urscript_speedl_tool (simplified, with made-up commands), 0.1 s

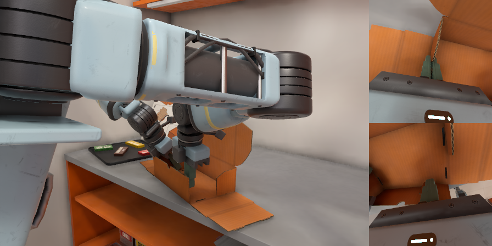R 13 319 760, -1 99 16, 53 14 -84, 0. L -28 337 947, 49 83 27, 49 0 -87, 3. Base. Camera 361, 0 20 98, 100 1 0

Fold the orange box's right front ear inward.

right: speedl(in_tool([0.000, 0.000, 0.000, 0.00, 0.00, 0.00]), a=5)
right: rq_move(255)
left: speedl(in_tool([0.000, 0.000, 0.000, 0.00, 0.00, 0.00]), a=5)
left: rq_move(255)
set_base([0.000, 0.000, 0.00])
